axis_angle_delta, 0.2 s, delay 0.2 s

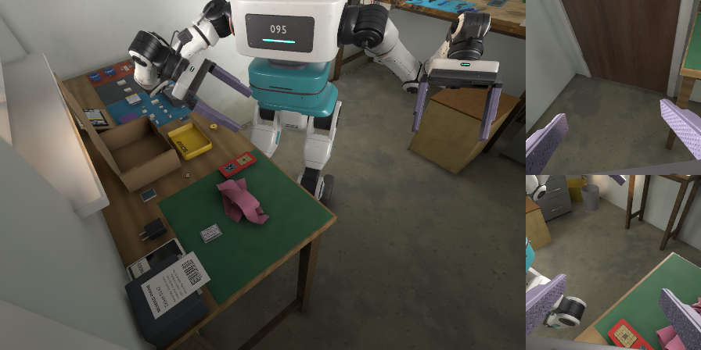R 389 -28 181, -18 77 -61, 98 15 -10, 128. L 312 475 156, 80 1 -60, -3 -100 -5, 128. Base. Camera 923 261 584, -61 -28 -74, -35 94 -7

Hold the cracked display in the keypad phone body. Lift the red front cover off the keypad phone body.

right position: 0.0 -0.1 0.0; rotation: 0.35 -0.57 -0.74 0.1
left position: 0.1 -0.1 0.0; rotation: 0.51 0.78 0.36 0.1
base: 1.3 0.0 6.5
